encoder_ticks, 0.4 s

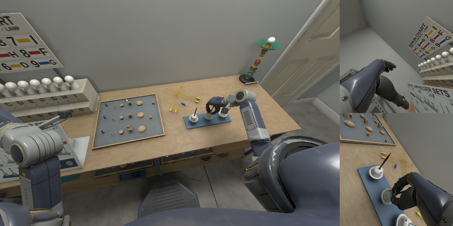R joints 71 39 -59 80 57 -73 -44, 502 -362 100, -1 -1 -100, 86 52 -1, 11, tips 15 34 124, 23 59 125, 7 61 126, -10 40 61, -22 41 54. L joints 82 28 -73 134 -39 -82 33, 398 457 393, 34 71 -62, -45 -46 -77, 96, tips 15 12 123, 21 -106 124, 4 -106 125, -13 -107 122, -28 -104 102. Torso joints 609. Base. Head -11 54. Camera 104 -15 711, 58 -12 -81, -20 -98 0
2851,2488,1373,2961,2701,1216,1550,11,15,34,124,23,59,125,7,61,126,-10,40,61,-22,41,54,2978,2363,1223,3576,1601,1114,2429,96,15,12,123,21,-106,124,4,-106,125,-13,-107,122,-28,-104,102,609,0,0,2048,1919,2658

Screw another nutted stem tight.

2669,2684,1393,2618,2971,991,952,12,15,33,124,23,61,126,7,61,126,-10,40,64,-21,39,58,2979,2362,1223,3577,1601,1114,2428,96,15,12,123,21,-106,124,4,-106,125,-13,-107,122,-28,-104,102,609,0,0,2048,1919,2658
